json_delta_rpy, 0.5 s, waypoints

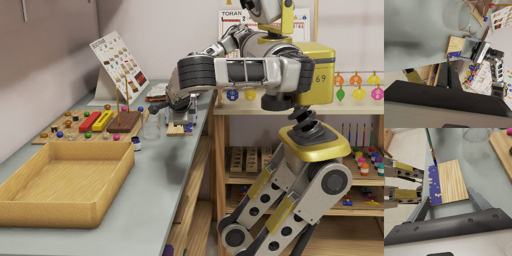R 300 -301 17, 13 73 -67, 98 -18 0, 89. L 315 -102 88, -14 -76 -63, -11 -62 78, 5. Base. Camera 506 1539 591, -13 -94 -31, -99 14 -4

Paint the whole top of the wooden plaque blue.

{"right": {"position": {"x": 0.5, "y": 0.2, "z": 0.7}, "rotation": {"roll": 0.0, "pitch": 0.0, "yaw": 0.1}, "grip": 0.72}, "left": {"position": {"x": 2.1, "y": 11.2, "z": 9.1}, "rotation": {"roll": 0.9, "pitch": -0.3, "yaw": 0.5}, "grip": 0.00}, "base": {"forward": -0.2, "left": 0.0, "turn_left": 0.0}}
